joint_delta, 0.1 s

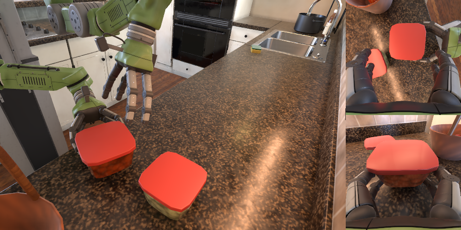R joints -45 -27 81 30 85 78 -24, 575 -21 968, 88 -36 -32, -38 -92 0, 108, tips 18 -63 148, 18 61 147, -18 53 147, -18 -55 147. L joints -8 34 52 29 83 -143 53, 631 16 1089, -1 -41 -91, -93 35 -15, 126, tips 19 77 145, 18 -77 144, -18 -78 144, -18 77 144. Torso joints 747. Camera 949 -251 1354, -45 68 -58, 81 58 5

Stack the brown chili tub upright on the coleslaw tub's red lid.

R499484528519502514466485t500532501i500447495m500462495r500539496 L553421579569572446522500i500500500r500500500 T506
